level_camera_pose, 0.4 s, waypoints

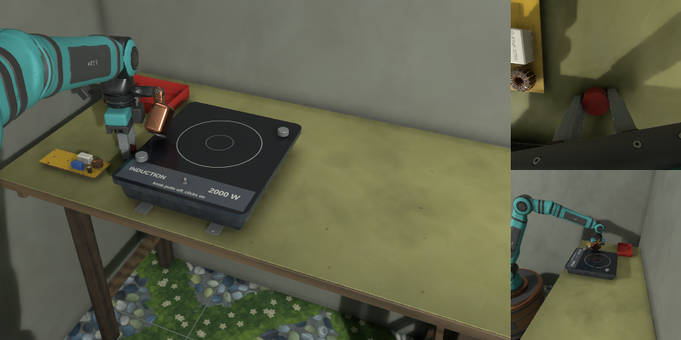R -282 630 928, 0 100 0, 4 0 100, 33. Base. Camera 639, 1 59 80, 100 -1 0
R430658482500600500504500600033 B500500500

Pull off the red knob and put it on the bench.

R430657482500600499504501600046 B501500500
